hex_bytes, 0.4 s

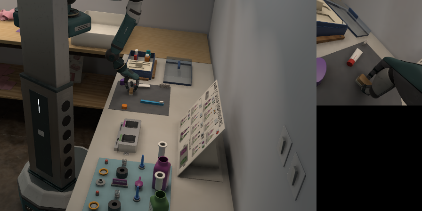R -56 1000 1844, 1 100 -1, 100 -1 2, 8, tips 16 29 124, 15 61 125, 6 44 68. Base. Camera 1026, 5 51 86, 100 -10 0

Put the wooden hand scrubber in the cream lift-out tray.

8117FA7FF71343A2BEFFF8008008007FF7F48038018027D7800800800
